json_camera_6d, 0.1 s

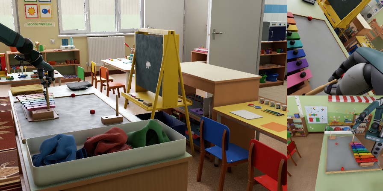R -489 -52 1600, 0 97 24, 61 -19 77, 0, tips 15 36 124, 16 55 125, 7 45 67. Base. Camera 534, 0 -97 -25
{"arm": {"position": [-0.489, -0.052, 1.600], "rotation": [-0.795, -0.144, 0.589, 0.606, -0.194, 0.771], "gripper": 0.000, "thumb": [0.015, 0.036, 0.124], "index": [0.016, 0.055, 0.125], "middle": [0.007, 0.045, 0.067]}, "base": [0.000, 0.000, 0.000]}

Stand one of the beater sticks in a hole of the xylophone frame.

{"arm": {"position": [-0.489, -0.051, 1.601], "rotation": [-0.796, -0.146, 0.588, 0.606, -0.194, 0.772], "gripper": 0.000, "thumb": [0.016, 0.041, 0.123], "index": [0.017, 0.049, 0.124], "middle": [0.007, 0.045, 0.067]}, "base": [0.000, 0.000, 0.000]}
